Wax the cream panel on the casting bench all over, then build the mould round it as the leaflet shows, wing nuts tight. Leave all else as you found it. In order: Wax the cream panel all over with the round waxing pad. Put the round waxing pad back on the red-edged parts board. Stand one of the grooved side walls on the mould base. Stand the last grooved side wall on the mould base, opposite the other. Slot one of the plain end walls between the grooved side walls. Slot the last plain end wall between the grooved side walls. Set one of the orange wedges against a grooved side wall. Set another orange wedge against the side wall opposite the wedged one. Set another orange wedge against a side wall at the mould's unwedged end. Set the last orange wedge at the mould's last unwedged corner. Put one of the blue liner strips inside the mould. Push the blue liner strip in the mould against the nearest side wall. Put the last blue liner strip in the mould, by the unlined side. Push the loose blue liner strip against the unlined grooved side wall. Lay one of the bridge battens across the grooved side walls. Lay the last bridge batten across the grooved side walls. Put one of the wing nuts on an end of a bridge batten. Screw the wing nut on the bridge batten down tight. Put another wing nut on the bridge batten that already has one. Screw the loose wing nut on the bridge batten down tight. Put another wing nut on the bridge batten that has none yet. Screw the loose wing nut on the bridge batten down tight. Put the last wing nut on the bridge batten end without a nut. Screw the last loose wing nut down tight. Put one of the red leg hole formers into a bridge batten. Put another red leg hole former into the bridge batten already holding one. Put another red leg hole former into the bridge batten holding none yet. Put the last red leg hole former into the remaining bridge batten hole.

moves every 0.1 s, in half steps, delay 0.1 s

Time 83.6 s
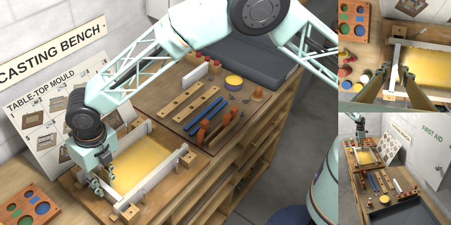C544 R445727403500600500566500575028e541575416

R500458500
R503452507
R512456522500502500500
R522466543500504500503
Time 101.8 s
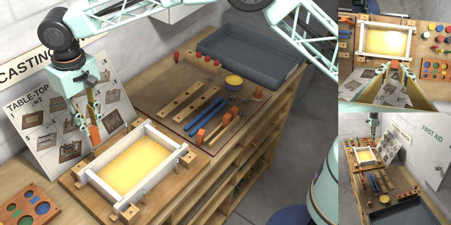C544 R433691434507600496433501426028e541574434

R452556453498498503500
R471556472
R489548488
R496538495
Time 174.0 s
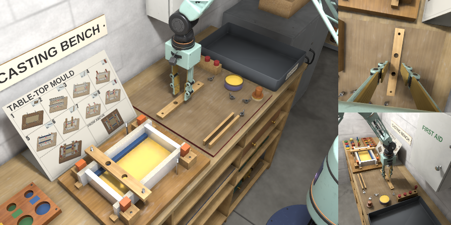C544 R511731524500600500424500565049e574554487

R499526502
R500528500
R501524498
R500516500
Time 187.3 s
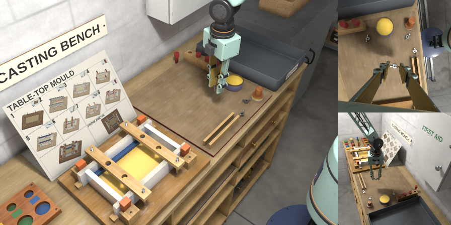C544 R543712512502600501553500415037e602533475

R408474436
R408476436
R406480435
R406482435
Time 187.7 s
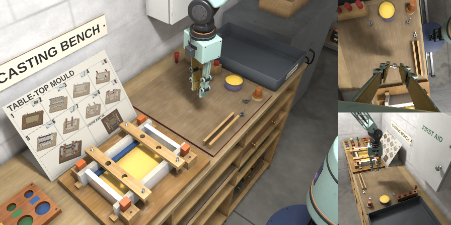C544 R525706500502600501553500415037e596533466

R406484435
R408486436
R408488436
R406488435
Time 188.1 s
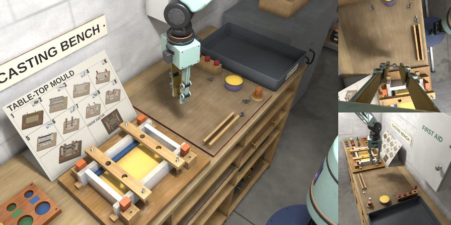C544 R506702487502600501553500415037e587537460

R406490435
R406492435
R406494435
R405496437
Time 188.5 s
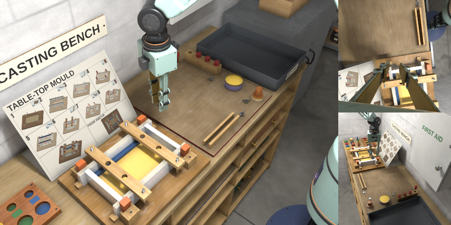C544 R487700473502600501553500415037e577542453

R405496437
R403498436
R405498434
R406500435
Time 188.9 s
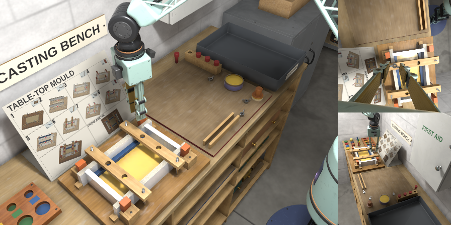C544 R468699460502600501553499415037e566549447

R406502435
R406506435
R405508437
R408510439
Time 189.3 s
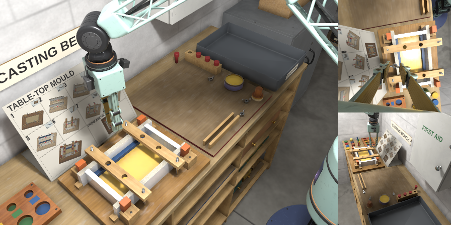C544 R449699447502600500553499415037e554559440

R415514443
R434522455
R454526468
R476530485
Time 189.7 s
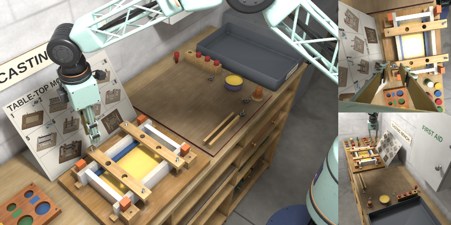C544 R433702437502600501553499415037e542572434

R492530495
R499526502
R499516502
R500506500
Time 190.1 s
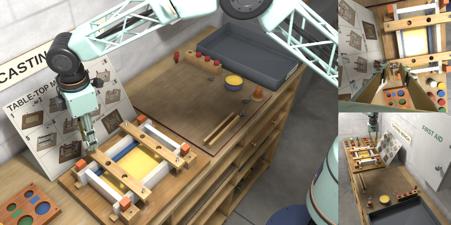C544 R431707436500600500553500415037e539575434

hold
hold
hold
R502506501
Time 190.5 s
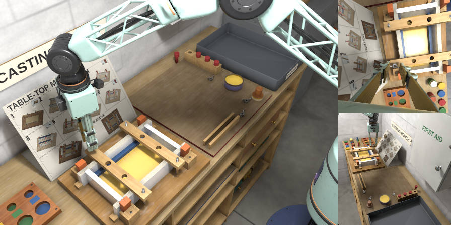C544 R431707435500600500553500415037e539576434

R503512499
R503518499
R500518500
R500518500
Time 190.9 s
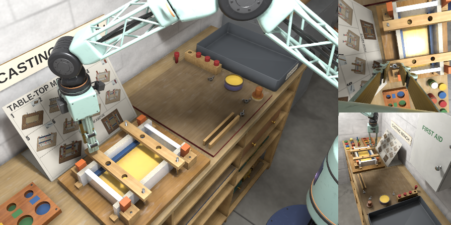C544 R432710435500600500553500415037e539576434

R500516500
R500510500
hold
hold
R500504500502500501510
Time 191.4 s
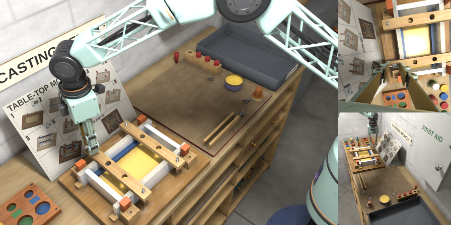C544 R431712435500600500553500415037e538577434

hold
R500504500500500500500
hold
R500496500
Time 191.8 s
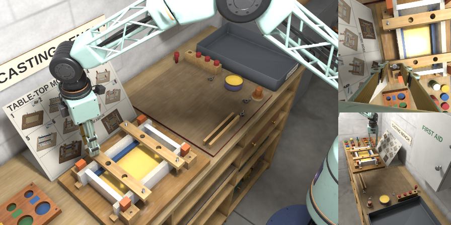C544 R431713435500600500553500415048e538577433

R500492500
R500490500
R500490500
R508492505
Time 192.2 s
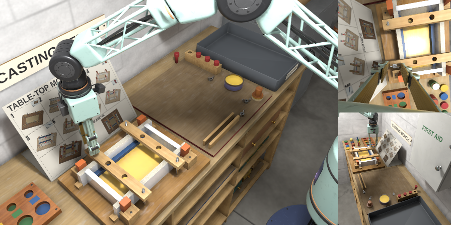C544 R431712435500600500553500415048e538577434

R522494517
R524498525
R507500523
R478502505500496500500
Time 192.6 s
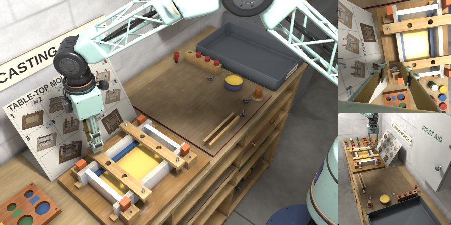C544 R435710438500600500553500415048e541574435

R451502480500488500500
R440502468501480498500
R446502477501478498500
R458502495500478500500
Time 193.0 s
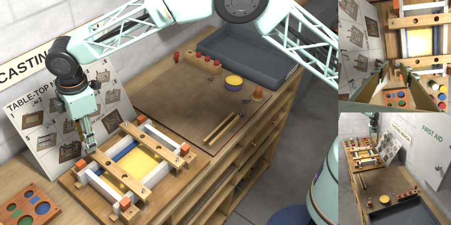C544 R427710436500600500559500419048e536580434

R465500513500480504500
R473500523500480504500
R486500529499480502500
R506502535499478502500
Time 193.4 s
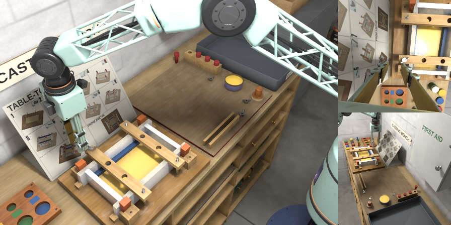C544 R420710437500600500570500429048e531587435

R525502547499478502500
R537498543501480503500
R535498527502480501500
R531498503501480498500
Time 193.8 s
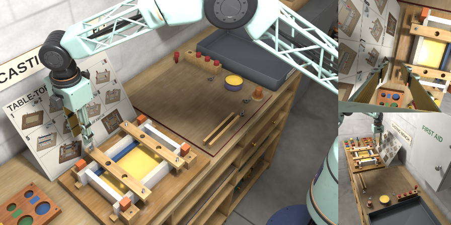C544 R423711446500600499580500441048e534584439

R532498487501478498500
R528500475501478498500
R519498467501480498500
R499502457501480498500
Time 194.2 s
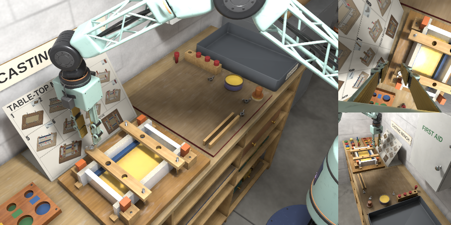C544 R430711444499600500589501454048e538578439

R483502437501478498500
R473500435500478500500
R469502452500480500500
R467502477498480499500
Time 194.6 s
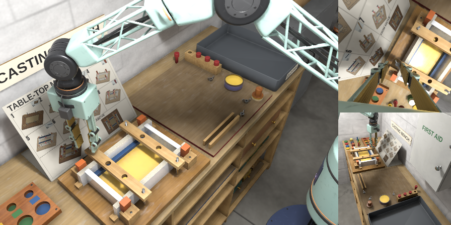C544 R428711433500600501595501468048e537579432

R462500492498480499500
R463502505497478501500
R471502515499478502500
R486500534499480502500
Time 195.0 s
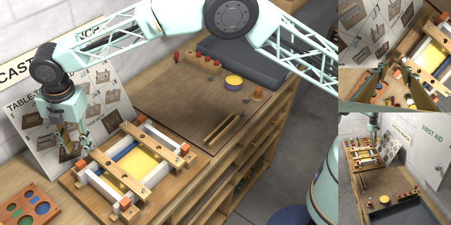C544 R421711430501600500598499482048e531587431

R495500552499480502500
R507500556499480502500
R515500543499480502500
R524500522501480503500
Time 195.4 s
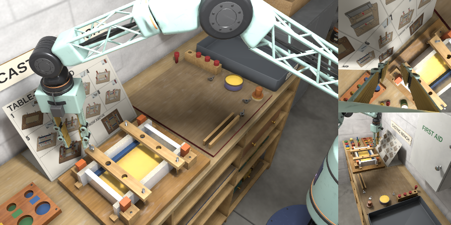C544 R419711439501600500600499497048e530588436

R533500507502478501500
R538498493503478499500
R532498483501478498500
R525500464501480498500
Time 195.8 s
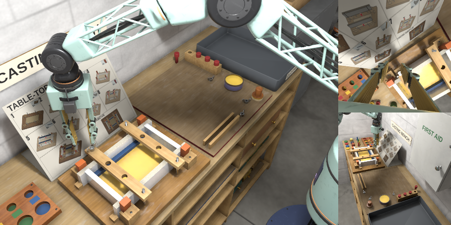C544 R425711442499600500599501512048e535582437

R520500439501480498500
R514500430501480498500
R502500442501478498500
R488502464499480497500
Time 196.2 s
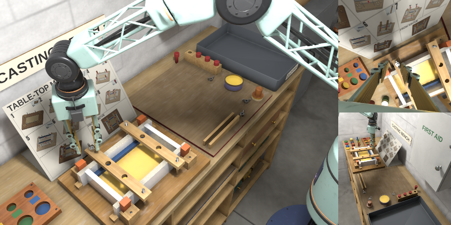C544 R429711431499600501596501527048e538578431

R474500474498480499500
R468502484498480499500
R469502497497478501500
R469502518497478501500
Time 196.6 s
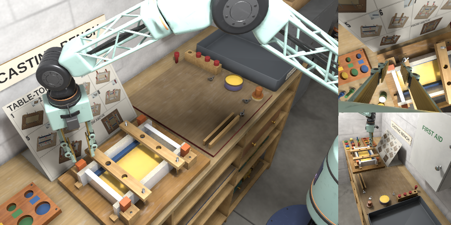C544 R425711425500600501591499541048e535582428

R467500543499478502500
R473500549499480502500
R487500542499480502500
R507500530499480502500
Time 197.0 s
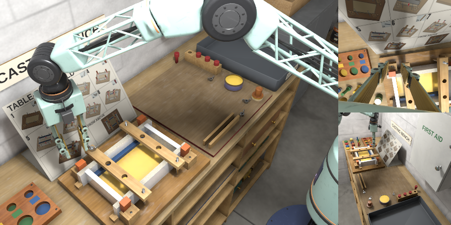C544 R419711431501600500584499555048e531588431

R522498526502478501500
R532500516502478501500
R536500504502480501500
R542500487500480500500
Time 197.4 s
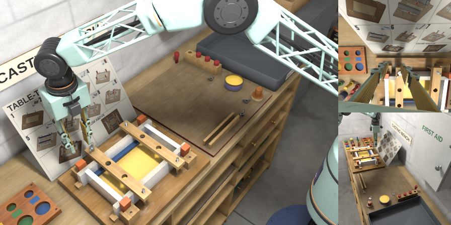C544 R423711437500600500574500567048e533584435

R553498462501480498500
R550500451501480498500
R534498451501478498500
R511500483501482498500
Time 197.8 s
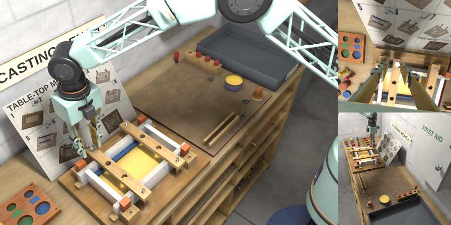C544 R432711431499600500564501577048e539576431

R493502529499492497500
R486506551
R487514542
R493516515498510499466
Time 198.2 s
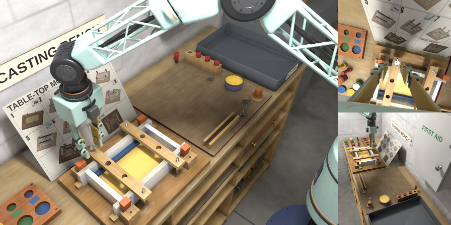C544 R432711433500600501558500582048e539576432

R498510503500528500500
R500504500502550501500
R500500500502568501500
R501500498500578500500
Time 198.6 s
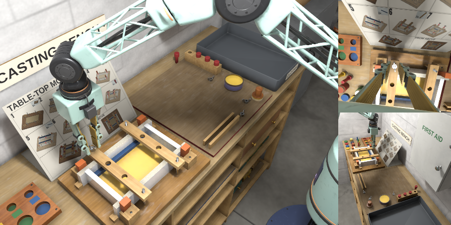C544 R432714435500600500572500570023e538578434

R500500500500580500500
R500500500500572500500
R500498500500562500500
R500498500500542500500
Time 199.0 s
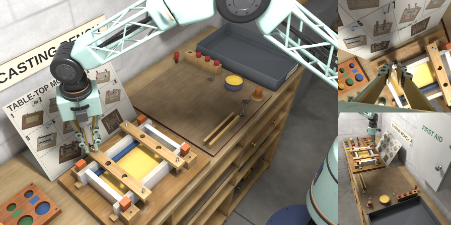C544 R432714435500600500597500522016e538577434

hold
R500500500500516500500
hold
hold
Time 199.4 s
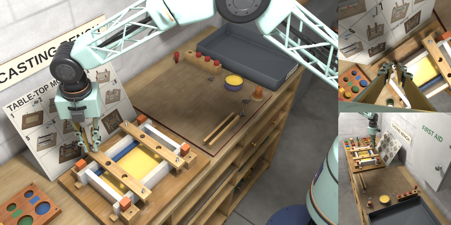C544 R432714435500600500600500509017e538578434

R500500500500514500520
hold
hold
hold
R500500500500504500500
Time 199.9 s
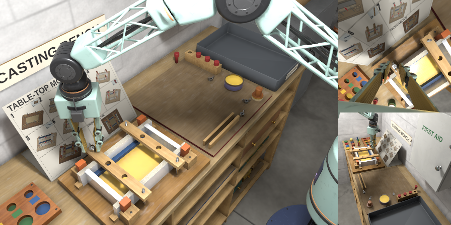C544 R431714435500600500600500505038e538577434

hold
R500492500
R500482500
R502472504
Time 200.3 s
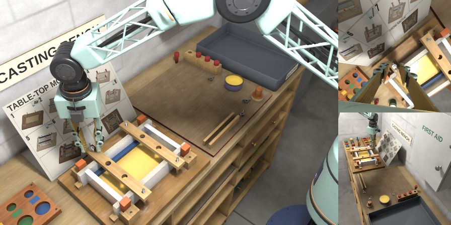C544 R431713435500600500600500503038e538577434

R510468511
R524470525500498500500
R545478545500496500500
R561486565500494500514
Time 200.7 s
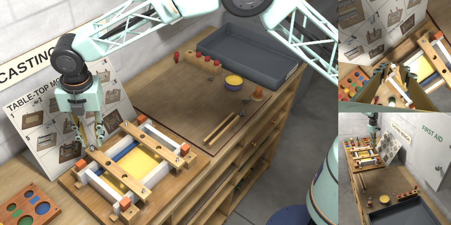C544 R434707438500600500600500504038e541573435

R571490579500492500500
R576494585499492497500
R578498586499492497500
R576502585501490498500
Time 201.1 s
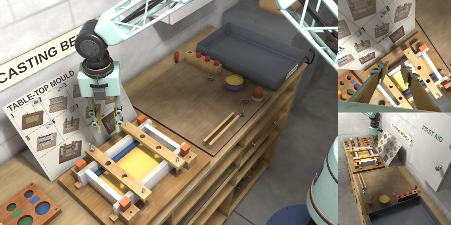C544 R447705452499600500600501509052e551563443

R579500584502490497500
R577502583502490497500
R578504586502490497500
R578506586502490497500
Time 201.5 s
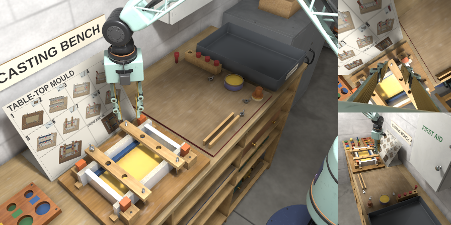C544 R463706470498600500599502516052e561555452

R578506586502490497500
R576508585502490497500
R578506586502492497500
R576508585502492497500
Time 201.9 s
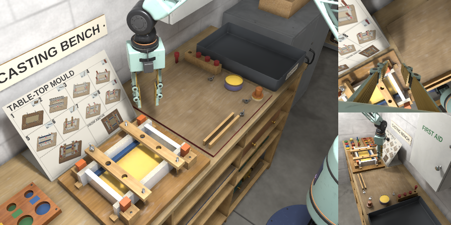C544 R479707487499600499597502523052e569549461

R578510586502490497500
R577510583502490497500
R578510586502490497500
R576512585502490497500
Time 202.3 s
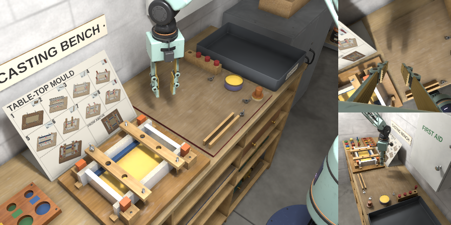C544 R495709504499600499596501530052e577546470

R576514585502490497500
R577514583502490497500
R576514585501492498500
R576514585503492499500
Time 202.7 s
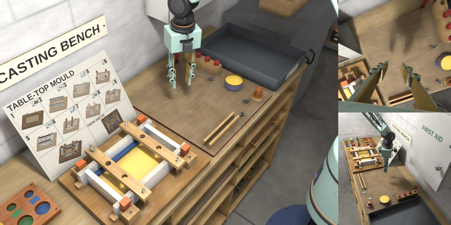C544 R511712521499600499593501536052e585544480

R577518583504490498500
R576520582504490498500
R576522582502490497500
R575524584502492497500
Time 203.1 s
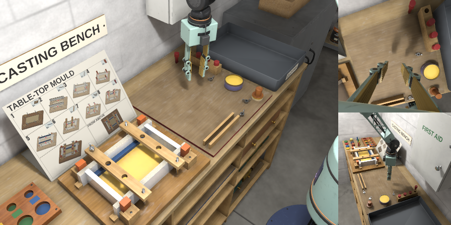C544 R527715538499600499590502543052e592544490

R573528582504492498500
R567534574504494498500
R555538559
R535540539
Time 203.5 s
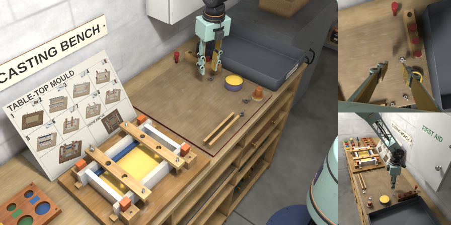C544 R542721555499600499588501548052e597546502

R514538519
R504530505
R498522499
R500510500
